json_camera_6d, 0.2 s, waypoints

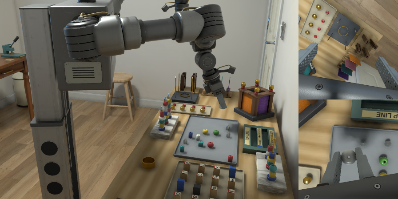R 308 20 1291, 41 84 34, 2 37 -93, 27. L 155 -317 1528, 0 93 36, -6 -36 93, 110. Camera 592, 0 -93 -36
{"right": {"position": [0.308, 0.020, 1.291], "rotation": [0.910, -0.393, -0.131, 0.024, 0.365, -0.931], "gripper": 0.027}, "left": {"position": [0.155, -0.317, 1.528], "rotation": [-0.998, 0.024, -0.054, -0.059, -0.360, 0.931], "gripper": 0.110}}

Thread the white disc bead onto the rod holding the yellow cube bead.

{"right": {"position": [0.316, -0.003, 1.243], "rotation": [0.912, -0.375, -0.166, -0.019, 0.364, -0.931], "gripper": 0.021}, "left": {"position": [0.156, -0.317, 1.528], "rotation": [-0.998, 0.025, -0.054, -0.059, -0.361, 0.931], "gripper": 0.110}}
